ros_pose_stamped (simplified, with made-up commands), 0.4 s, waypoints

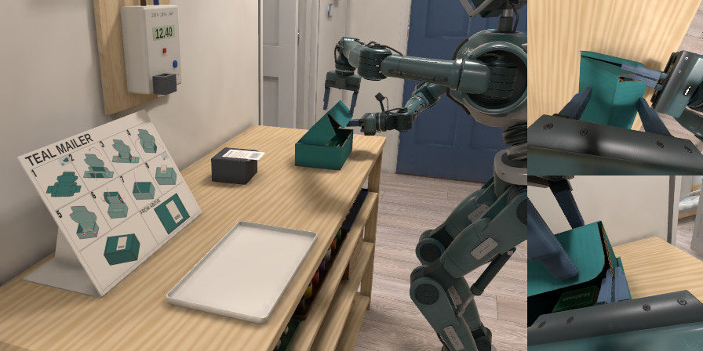R 502 -107 101, 99 -1 -13, -1 -100 -3, 2. L 509 -67 161, 12 0 -99, -99 0 -12, 80. Base. Camera 146 1686 556, 32 -88 -34, -94 -34 0
right_pose: {position: {x: 0.5015, y: -0.1071, z: 0.1009}, orientation: {x: -0.751, y: 0.015, z: -0.660, w: 0.009}}
right_gripper: {position: 0.0022}
left_pose: {position: {x: 0.5093, y: -0.0665, z: 0.1610}, orientation: {x: -0.708, y: 0.704, z: -0.042, w: 0.041}}
left_gripper: {position: 0.0801}
base: {forward: 0.0000, left: 0.0000, turn_left: 0.000}

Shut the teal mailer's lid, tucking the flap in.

right_pose: {position: {x: 0.5013, y: -0.1070, z: 0.1016}, orientation: {x: -0.750, y: 0.015, z: -0.661, w: 0.006}}
right_gripper: {position: 0.0002}
left_pose: {position: {x: 0.5104, y: -0.0660, z: 0.1536}, orientation: {x: -0.706, y: 0.704, z: -0.057, w: 0.055}}
left_gripper: {position: 0.0421}
base: {forward: 0.0001, left: 0.0002, turn_left: 0.000}
